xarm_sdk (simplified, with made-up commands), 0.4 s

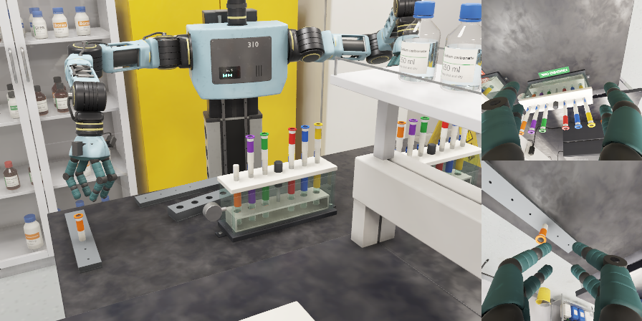R 578 -446 146, 22 -10 -97, 51 86 3, 27, tips 18 -21 131, 19 22 131, -19 21 131, -19 -22 131. L 340 461 293, 26 0 -97, 0 100 0, 112, tips 19 66 131, 19 -66 131, -19 -66 131, -19 66 131. Base. Camera 1608 -273 615, -91 16 -38, 18 98 -3
right.set_servo_cartesian([577.6, -446.4, 145.9, 178.5, 13.9, 149.1])
right.set_gripper_position(209)
right.move_thumb(18.2, -21.4, 131.4)
right.move_index(18.6, 22.2, 131.5)
right.move_middle(-18.6, 21.2, 130.9)
right.move_ring(-18.6, -21.7, 130.9)
left.set_servo_cartesian([340.3, 460.8, 292.8, -179.9, 15.1, -180.0])
left.set_gripper_position(850)
left.move_thumb(18.6, 66.1, 131.0)
left.move_index(18.6, -66.1, 131.0)
left.move_middle(-18.6, -66.1, 131.0)
left.move_ring(-18.6, 66.1, 131.0)
base.move(0.0, 0.0, 0.0)

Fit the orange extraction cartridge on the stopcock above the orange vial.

right.set_servo_cartesian([577.2, -493.8, 117.9, 178.6, 15.2, 149.5])
right.set_gripper_position(210)
right.move_index(18.6, 21.9, 131.4)
right.move_middle(-18.6, 21.6, 131.0)
right.move_ring(-18.6, -21.0, 131.2)
left.set_servo_cartesian([340.4, 460.5, 292.9, -180.0, 15.1, -179.9])
base.move(-0.2, -0.2, 0.0)
